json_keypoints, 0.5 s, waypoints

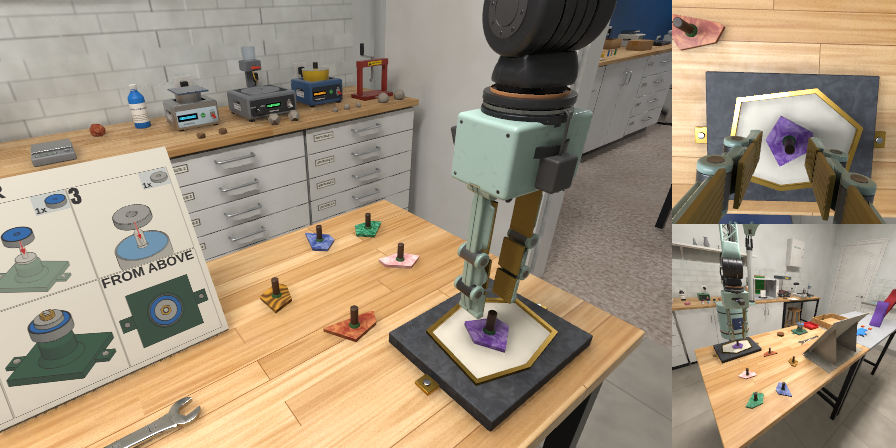R 631 -185 101, 0 0 -100, -11 -99 0, 49. Camera 390 223 446, 73 -49 -48, -57 -82 -3
{"arm": {"points": [630.2, -184.8, 220.7, 634.7, -150.7, 100.7, 626.8, -219.5, 100.8]}}

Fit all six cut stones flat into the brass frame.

{"arm": {"points": [720.2, -102.3, 224.6, 698.3, -75.1, 104.7, 741.5, -129.2, 104.5]}}
